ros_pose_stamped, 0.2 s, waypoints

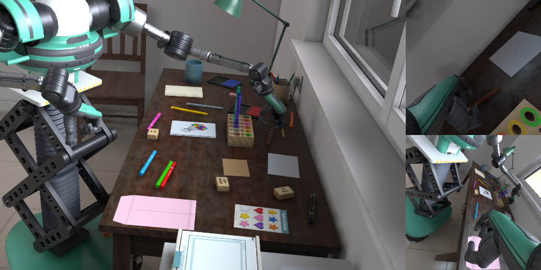R 349 -259 199, 0 -1 -100, -17 99 -1, 14, tips 18 26 107, 17 67 108, 7 43 74, -10 40 66, -22 39 59. L 600 470 46, -15 -3 -99, -95 -28 15, 13, tips 17 -27 107, 17 -67 108, 6 -43 74, -10 -40 66, -21 -40 59. Base. Camera 1144 -1043 780, -43 79 -44, 86 51 8
right_pose: {position: {x: 0.3490, y: -0.2587, z: 0.1988}, orientation: {x: -0.085, y: 0.996, z: -0.004, w: 0.000}}
right_gripper: {position: 0.0144}
right_thumb: {thumb_x: 0.0176, thumb_y: 0.0260, thumb_z: 0.1068}
right_index: {index_x: 0.0172, index_y: 0.0673, index_z: 0.1079}
right_middle: {middle_x: 0.0066, middle_y: 0.0435, middle_z: 0.0743}
right_ring: {ring_x: -0.0101, ring_y: 0.0404, ring_z: 0.0657}
right_little: {little_x: -0.0218, little_y: 0.0388, little_z: 0.0591}
left_pose: {position: {x: 0.5997, y: 0.4699, z: 0.0456}, orientation: {x: 0.800, y: -0.596, z: -0.050, w: 0.058}}
left_gripper: {position: 0.0135}
left_thumb: {thumb_x: 0.0170, thumb_y: -0.0268, thumb_z: 0.1068}
left_index: {index_x: 0.0174, index_y: -0.0671, index_z: 0.1081}
left_middle: {middle_x: 0.0061, middle_y: -0.0433, middle_z: 0.0739}
left_ring: {ring_x: -0.0098, ring_y: -0.0404, ring_z: 0.0658}
left_little: {little_x: -0.0215, little_y: -0.0395, little_z: 0.0593}
base: {forward: 0.0000, left: 0.0000, turn_left: 0.000}

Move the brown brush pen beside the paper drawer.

right_pose: {position: {x: 0.3490, y: -0.2588, z: 0.1987}, orientation: {x: -0.085, y: 0.996, z: -0.004, w: 0.000}}
right_thumb: {thumb_x: 0.0176, thumb_y: 0.0261, thumb_z: 0.1068}
right_index: {index_x: 0.0171, index_y: 0.0668, index_z: 0.1078}
right_middle: {middle_x: 0.0066, middle_y: 0.0435, middle_z: 0.0737}
right_ring: {ring_x: -0.0102, ring_y: 0.0405, ring_z: 0.0654}
right_little: {little_x: -0.0212, little_y: 0.0390, little_z: 0.0589}
left_pose: {position: {x: 0.6001, y: 0.4699, z: 0.0411}, orientation: {x: 0.799, y: -0.597, z: -0.051, w: 0.057}}
left_gripper: {position: 0.0132}
left_thumb: {thumb_x: 0.0169, thumb_y: -0.0266, thumb_z: 0.1068}
left_index: {index_x: 0.0174, index_y: -0.0672, index_z: 0.1080}
left_middle: {middle_x: 0.0061, middle_y: -0.0433, middle_z: 0.0740}
left_ring: {ring_x: -0.0098, ring_y: -0.0404, ring_z: 0.0656}
left_little: {little_x: -0.0213, little_y: -0.0395, little_z: 0.0590}
base: {forward: -0.0001, left: -0.0001, turn_left: 0.000}
